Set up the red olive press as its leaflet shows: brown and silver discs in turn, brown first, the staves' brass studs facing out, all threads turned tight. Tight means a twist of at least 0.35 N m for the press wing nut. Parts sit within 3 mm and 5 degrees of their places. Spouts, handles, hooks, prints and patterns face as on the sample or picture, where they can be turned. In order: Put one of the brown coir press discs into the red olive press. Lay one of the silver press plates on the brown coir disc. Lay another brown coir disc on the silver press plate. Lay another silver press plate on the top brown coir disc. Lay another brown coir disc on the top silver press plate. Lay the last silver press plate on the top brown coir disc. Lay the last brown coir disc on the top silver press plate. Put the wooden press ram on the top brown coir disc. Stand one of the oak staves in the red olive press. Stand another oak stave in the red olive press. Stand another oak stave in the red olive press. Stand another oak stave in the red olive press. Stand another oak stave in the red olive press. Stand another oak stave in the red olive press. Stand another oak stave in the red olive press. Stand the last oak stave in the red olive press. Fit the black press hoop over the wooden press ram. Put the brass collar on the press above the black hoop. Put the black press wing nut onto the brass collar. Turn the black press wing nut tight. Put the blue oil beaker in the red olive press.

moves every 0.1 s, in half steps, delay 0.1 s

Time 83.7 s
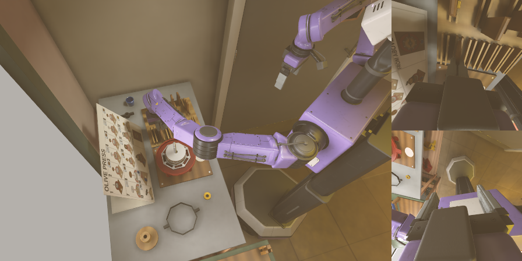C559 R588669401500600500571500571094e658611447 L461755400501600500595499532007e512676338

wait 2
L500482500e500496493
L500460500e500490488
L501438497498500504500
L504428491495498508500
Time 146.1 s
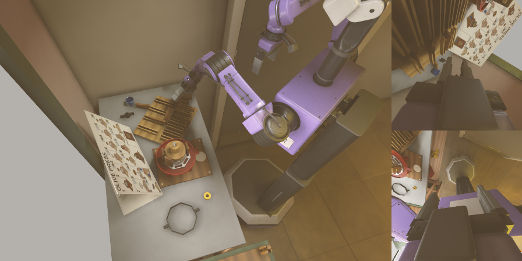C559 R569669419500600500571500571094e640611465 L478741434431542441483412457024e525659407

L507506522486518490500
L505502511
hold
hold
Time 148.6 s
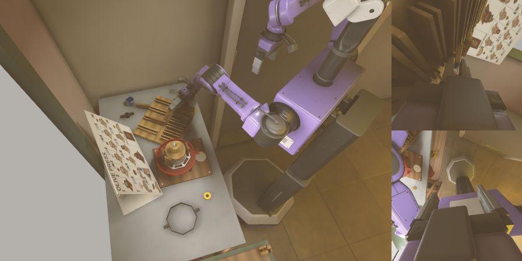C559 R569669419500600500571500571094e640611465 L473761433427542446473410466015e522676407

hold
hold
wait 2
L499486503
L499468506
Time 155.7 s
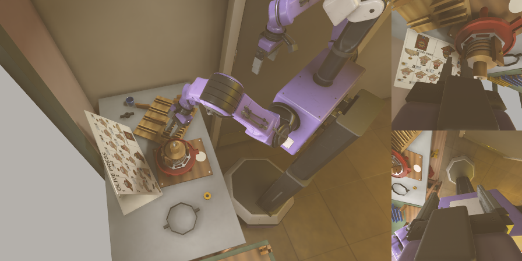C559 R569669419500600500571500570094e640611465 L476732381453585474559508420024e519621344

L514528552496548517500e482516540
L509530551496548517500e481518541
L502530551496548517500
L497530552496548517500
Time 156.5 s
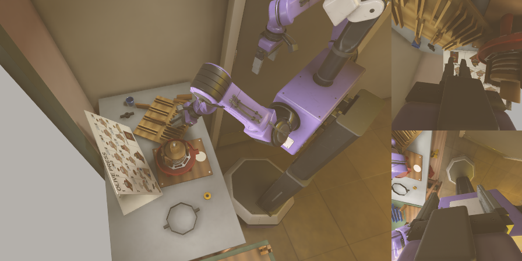C559 R570669419500600500571500571094e640611465 L478742399431572502507510401017e512628358

L466534547496546517500
L463538547496548517500
L465542546496546517500
L472546534497536514500
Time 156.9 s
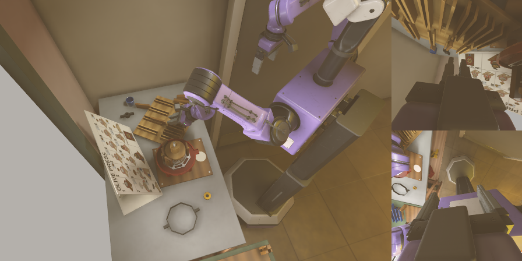C559 R569669419500600500571500571094e640611465 L473748407427566520479507402017e507636361

L482544523499524510500
L490532511500512504500
L496516505501506502500
hold
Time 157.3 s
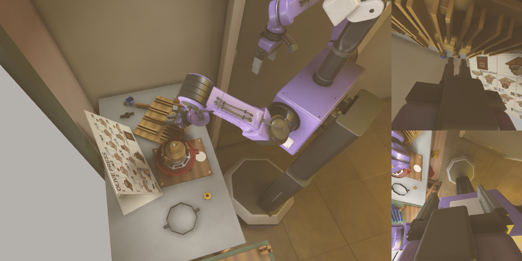C559 R569669419500600500571500571094e640611465 L469755412428561532462503407017e503644363

hold
hold
hold
L492512505494500502503
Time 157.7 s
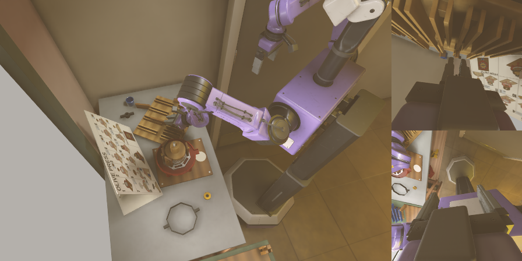C559 R570669419500600500571500571094e640611465 L469756412428561533461504408017e502644363

L485524510489500505500
L480536513489500505500
L479536511
L484526508497500502500
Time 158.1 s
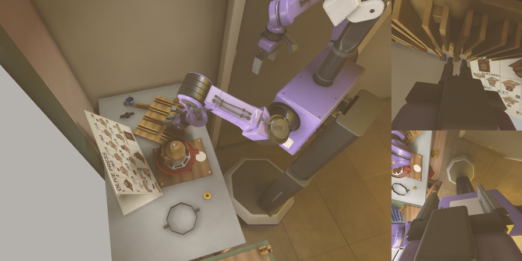C559 R570669419500600500571500571094e640611465 L467760414427561529462498408020e502647368

hold
hold
L502498499500500500480
hold
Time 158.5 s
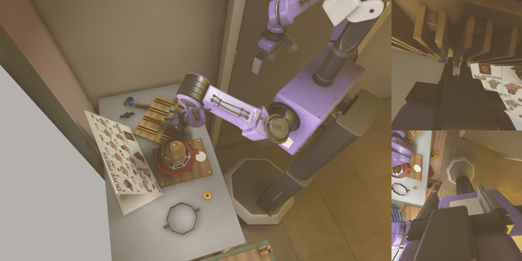C559 R569669419500600500571500571094e640611465 L465762414426561529462497408014e502650370

hold
L500500500
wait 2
L500484500
L500466500
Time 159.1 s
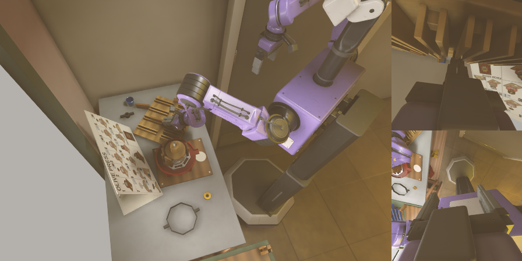C559 R569669419500600500571500571094e640611465 L465762414426561529462497408008e502650370

L500446500
L501436497499496498500e521444477
L502432485492488491500
L504432469487478482500
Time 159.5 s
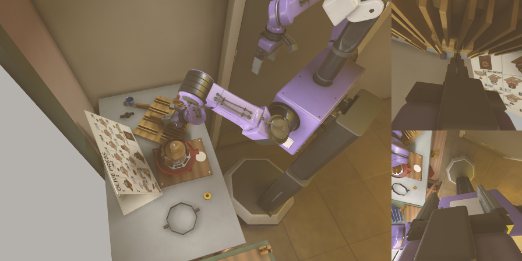C559 R569669420500600500571500570094e640611465 L465755414426561529462497408008e504643368

L505438456481472477500
L507442451478468473500
L507444448480466472500
L507446448481466470500e578434515
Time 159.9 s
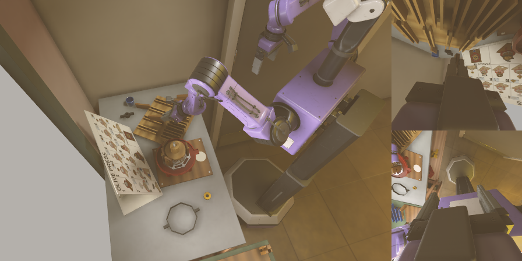C559 R569670419500600500571500571094e640611465 L466745408431571513474492404008e513629367

L508448450484466467500e563446498
L509452451486468466500
L512454455489470464500
L513460454493472462500
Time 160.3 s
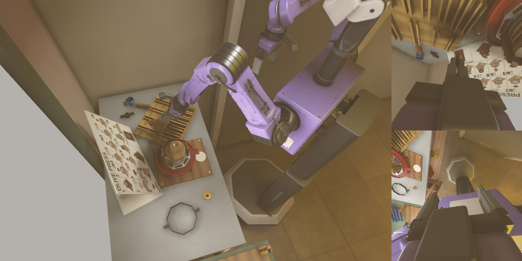C559 R570669420500600500571500570094e640611465 L467736399444583493491486401008e524619367

L514466455495474458500
L515470457498476456500
L517474459501478457500
L516478462505480456500
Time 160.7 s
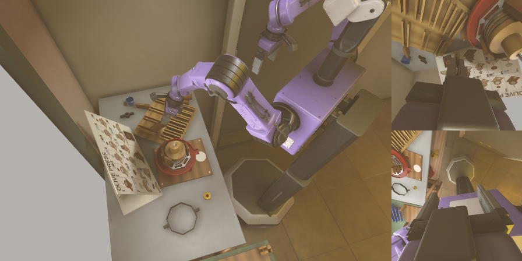C559 R569669419500600500571500571094e640611465 L469729392466592483503483401008e522619353

L516484466508480457500
L516488469510482456500
L515492472513484456500
L514494474515486457500
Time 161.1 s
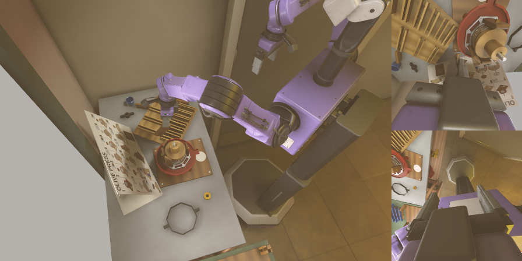C559 R570669419500600500571500571094e640611465 L472726386492598485510485402008e518623340

L513496475518486458500
L514496477518486458500
L513498475518486458500
L514498477518486458500
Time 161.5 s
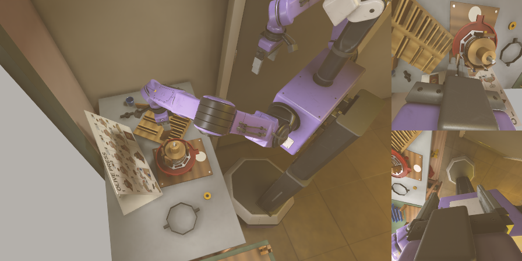C559 R569669419500600500571500571094e640611465 L474725382518598495516492402008e514629331

L514502477519484459500
L512506478519486459500
L508518483514488470500
L505526490509494480500
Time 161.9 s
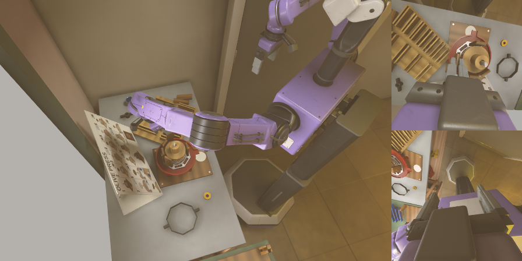C559 R569669419500600500571500571094e640611465 L476725378541591508523498403008e510637324

L502522496
hold
L501502502
hold
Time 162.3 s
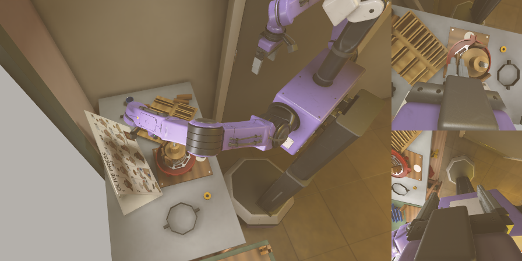C559 R569670419500600500571500571094e640611465 L477729376548587513526500403008e508641323

hold
hold
L503508493
L504516488
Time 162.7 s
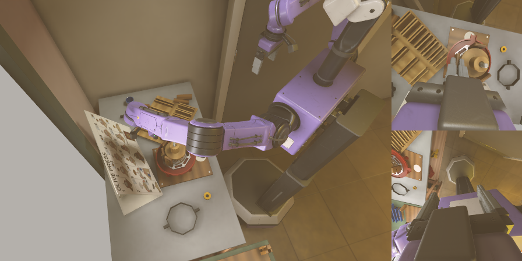C559 R569669419500600500571500571094e640611465 L477729376548587513526500403008e508641323

L504524488501500497500
L502528492
L501530497
L500530500
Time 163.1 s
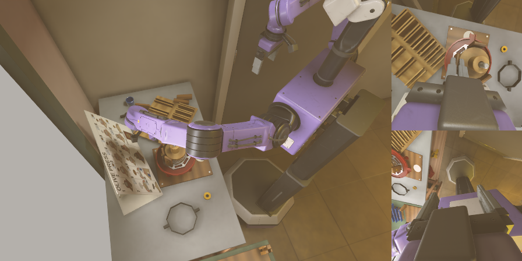C559 R570669419500600500571500571094e640611465 L477733374549586513526500403008e507643322

L501520502
hold
hold
L502500499
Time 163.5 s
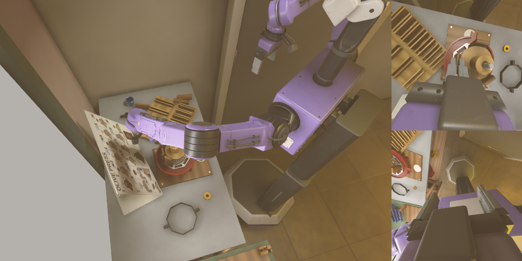C559 R569669419500600500571500571094e640611465 L477736375549586513526500403008e506645323

hold
hold
L500500500500500500516
hold
hold
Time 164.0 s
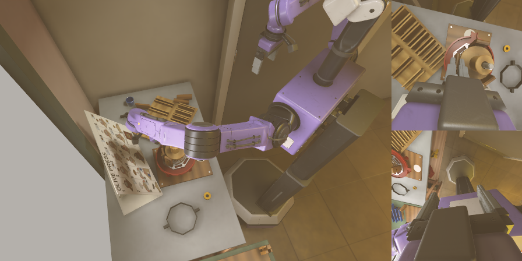C559 R569669419500600500571500570094e640611465 L477736374549586513526500403022e506645322

hold
hold
hold
hold
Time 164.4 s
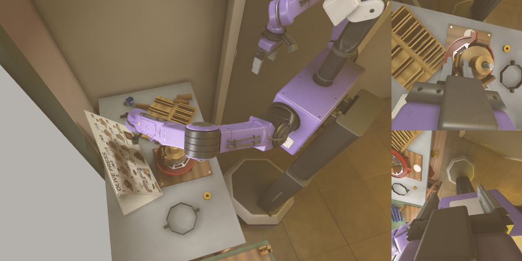C559 R569669419500600500571500571094e640611465 L477736374549586513526500403024e506645322

hold
hold
hold
hold
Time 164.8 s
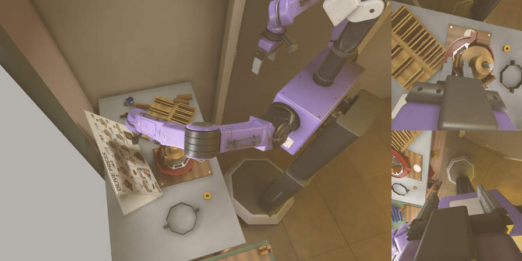C559 R569669419500600500571500571094e640611465 L477736374549586513526500403024e506645322

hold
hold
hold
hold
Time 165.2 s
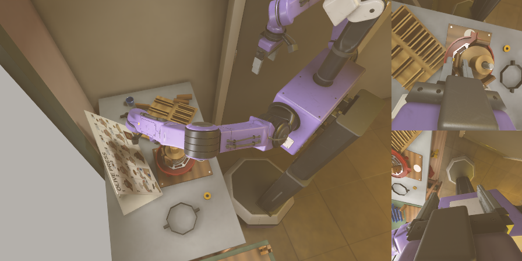C559 R569669419500600500571500571094e640611465 L477736374549586513526500403024e506645322

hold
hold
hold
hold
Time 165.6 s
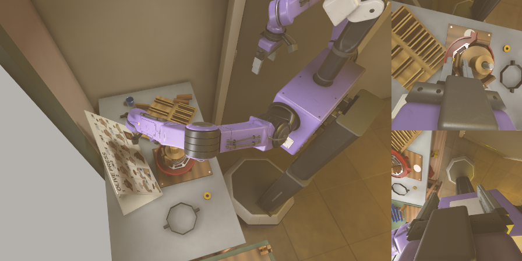C559 R569669419500600500571500571094e640611465 L477736374549586513526500403024e506645322

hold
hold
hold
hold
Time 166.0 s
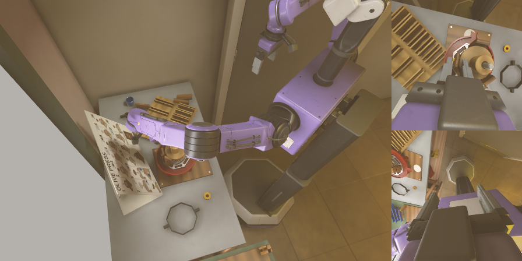C559 R569669419500600500571500571094e640611465 L477736375549586513526500403024e506645322

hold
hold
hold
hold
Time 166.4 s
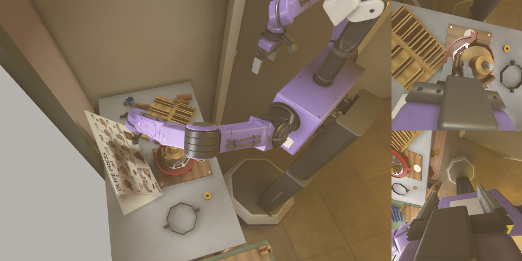C559 R569669419500600500571500571094e640611465 L477736375549586513526500403024e506645322

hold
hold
L502480499
L500462500
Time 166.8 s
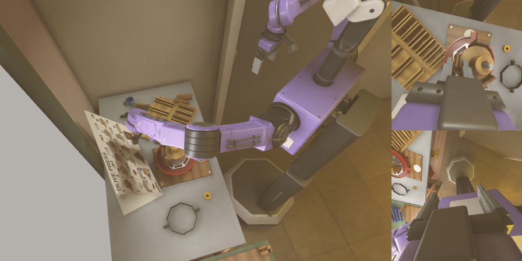C559 R569669419500600500571500571094e640611465 L477736375549586513526500403024e506645322

L500446500
L503446501
L503460501
hold
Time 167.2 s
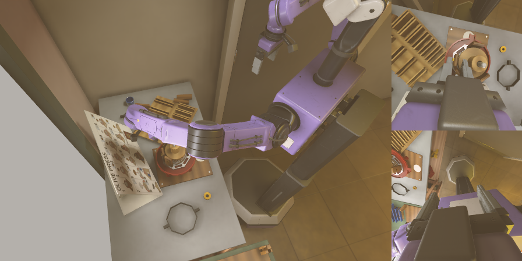C559 R569669419500600500571500570094e640611465 L477729374549586513526500403024e509641322

hold
hold
hold
hold
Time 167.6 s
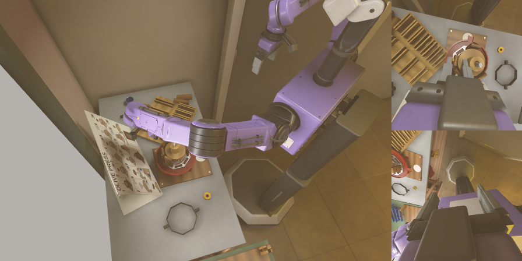C559 R569670419500600500571500571094e640611465 L477726375549586513526500403024e509640322

hold
hold
L497500499498500501500e499504498
L492500498490500506500e498498508
L477500498475500516500e497486528
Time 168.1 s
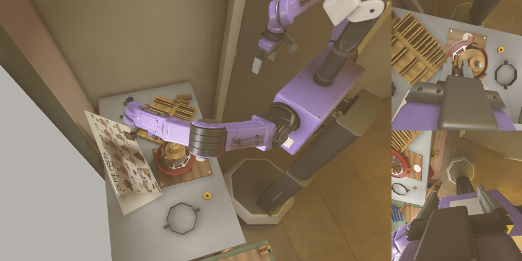C559 R569669419500600500571500571094e640611465 L477726375549586513526500403024e509640322

L460498504457502529500e493472556
L441494519442502546500e492464588
L428492543431506563500e489464618
L422492582432510579500e491472647
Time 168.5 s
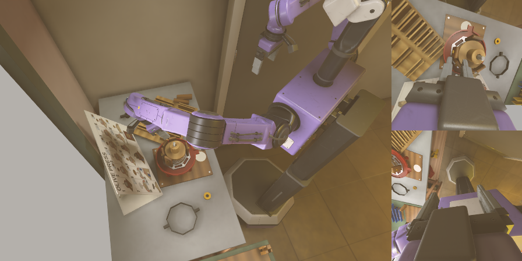C559 R569669419500600500571500571094e640611465 L472726375536593494526484405024e508637329

L430498632439518591500e495488671
L453514688457528596500e503508688
L493536736479540594500e513532693
L545560770501548584500e524554688
